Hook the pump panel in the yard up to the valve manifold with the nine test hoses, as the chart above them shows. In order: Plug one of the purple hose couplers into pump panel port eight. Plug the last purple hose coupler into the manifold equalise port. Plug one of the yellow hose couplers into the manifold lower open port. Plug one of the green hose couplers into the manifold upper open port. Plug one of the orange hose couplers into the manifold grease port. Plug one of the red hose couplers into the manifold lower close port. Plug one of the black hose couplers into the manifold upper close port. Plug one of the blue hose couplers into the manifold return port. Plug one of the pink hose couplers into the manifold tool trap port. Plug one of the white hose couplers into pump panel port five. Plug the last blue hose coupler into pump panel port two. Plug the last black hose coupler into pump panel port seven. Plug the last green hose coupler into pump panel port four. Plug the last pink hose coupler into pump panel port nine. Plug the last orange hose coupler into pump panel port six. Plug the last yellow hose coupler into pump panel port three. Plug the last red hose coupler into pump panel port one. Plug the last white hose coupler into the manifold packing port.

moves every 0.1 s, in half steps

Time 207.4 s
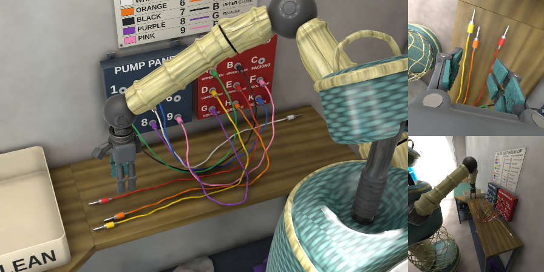C540 R446768521495600498462500592056e551648538

R497588493500490500500
R498574494
R499558498
R501538502
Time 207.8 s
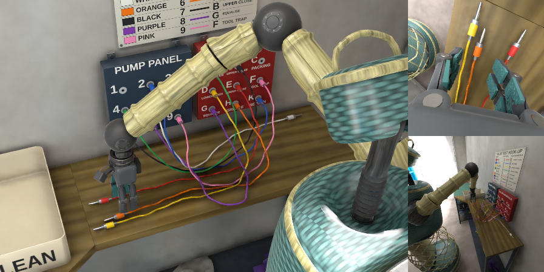C540 R445784520496600498458500591056e544656538

R500516500
hold
hold
hold
